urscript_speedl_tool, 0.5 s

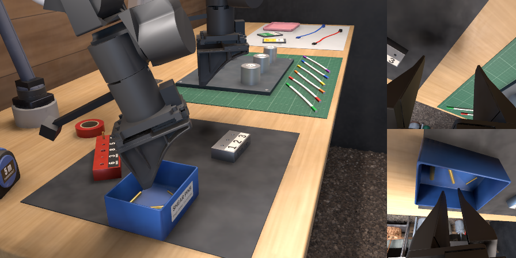R -78 277 456, 35 94 2, -9 1 100, 19. L 10 230 791, 2 100 -1, -1 1 100, 75. Camera 1190, -1 41 91, 100 3 0

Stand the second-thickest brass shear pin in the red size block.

speedl(in_tool([0.024, 0.003, 0.067, -0.01, 0.00, 0.01]), a=5) # right
rq_move(190) # right
speedl(in_tool([0.000, 0.000, 0.000, 0.00, 0.00, 0.00]), a=5) # left
rq_move(0) # left
